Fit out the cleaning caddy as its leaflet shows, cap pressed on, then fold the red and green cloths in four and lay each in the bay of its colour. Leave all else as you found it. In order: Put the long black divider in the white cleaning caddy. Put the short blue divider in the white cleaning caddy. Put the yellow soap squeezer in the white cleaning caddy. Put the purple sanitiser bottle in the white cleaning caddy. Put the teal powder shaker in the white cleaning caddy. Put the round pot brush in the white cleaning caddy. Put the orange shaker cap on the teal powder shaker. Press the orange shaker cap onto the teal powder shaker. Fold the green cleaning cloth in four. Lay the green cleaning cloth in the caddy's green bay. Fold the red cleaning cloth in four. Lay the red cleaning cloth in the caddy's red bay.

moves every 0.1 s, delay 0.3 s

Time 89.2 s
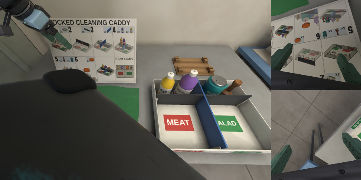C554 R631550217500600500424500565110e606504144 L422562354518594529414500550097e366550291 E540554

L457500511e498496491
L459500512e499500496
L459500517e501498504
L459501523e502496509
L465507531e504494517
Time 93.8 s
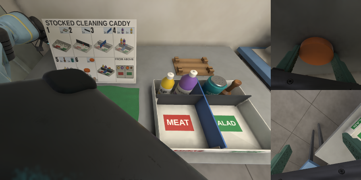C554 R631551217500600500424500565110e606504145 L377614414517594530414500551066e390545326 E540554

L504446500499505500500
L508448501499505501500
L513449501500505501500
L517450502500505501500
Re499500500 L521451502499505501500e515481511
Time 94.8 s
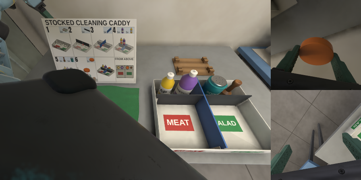C554 R631551217500600500424500565110e606504144 L387563414520595525423499564066e394532328 E540554

L534468495500505500500
L537477491499506500500
L541485486499506500500e491502494
L545492482500505499500e485509494
L547499478500505499500e485514494
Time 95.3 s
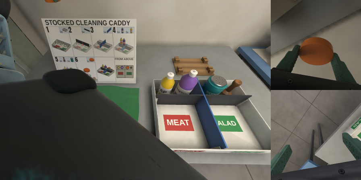C554 R631551217500600500424500565110e606504144 L404540414521595523430499571066e404520333 E540554

L548503475499506499500
L549505475499506499500
L549505475499505499500
L550505475499505499500
L550505476500506499500
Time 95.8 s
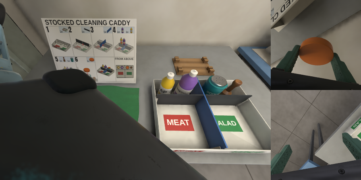C554 R631551217500600500424500565110e606504144 L428536404523595521437499578066e398525330 E540554

L550505476500506499500e505498503
L549505475499505499500e508493504
L550504475499505499500
L550504476500506499500
L549504476500506499500
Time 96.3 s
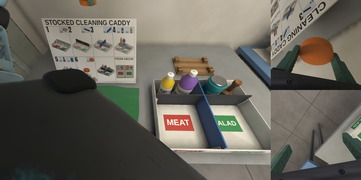C554 R631551217500600500424500565110e606503144 L455538391525595518445499583066e399526331 E540554

L549504476500505499500
L550504475500505499500
L549505475499506500500e525489509
L549504476499506500500e527487508
L549504476500505499500e529489508
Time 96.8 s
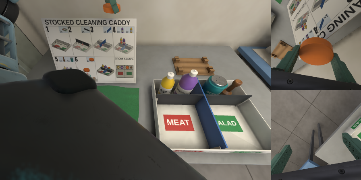C554 R631550217500600500424500565110e606503144 L484540376528595515454499589066e410522336 E540554

L549505475500505499500e532492508
L548504476500505499500e534492507
L548503476500505500500e536491505
L549503476500505499500e538489503
L549504475500505499500
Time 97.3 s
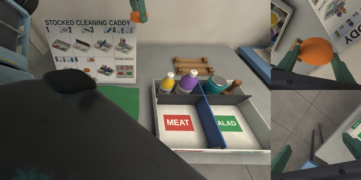C554 R631551217500600500424500565110e606504144 L508543364529595512462500593066e423517340 E540554

L549504475500505499500
L548504476500506500500
L548504476500506500500
L549504476500505499500e544494492
L549504476500505499500e545494489
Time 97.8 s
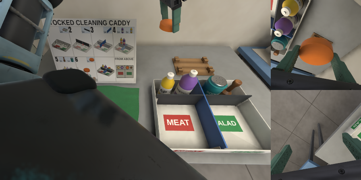C554 R631551217500600500424500565110e606504144 L535545351531595509471500596066e444513341 E540554

L548503476500505499500e545497487
L549504475500505499500e546499484
L549505476500505499500
L545508477501505500500
L539513480501505500500
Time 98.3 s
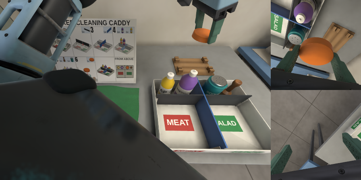C554 R631551217500600500424500565110e606503144 L561547338532595505481501598066e469511337 E540554

L532520484500505499500
L525529488500505499500
L516537492500505499500e511517498
L509544496500505498500e503521505
L504548498500505498500e500524508
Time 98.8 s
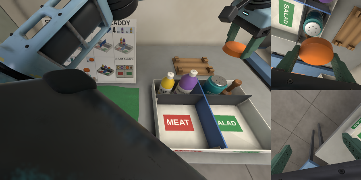C554 R631551217500600500424500565110e606504145 L584553327532595503491500600066e491515327 E540554

L501551499500504499500e500524507
L500538499500503500500e498520505
L499517500e498511503
Le498502501
hold
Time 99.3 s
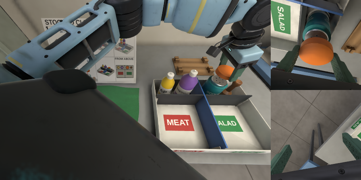C554 R631550217500600500424500565110e606504144 L589577324534594500500500600066e494526328 E540554

L500500500
L501502499
L501503499
L501504498
L501505499
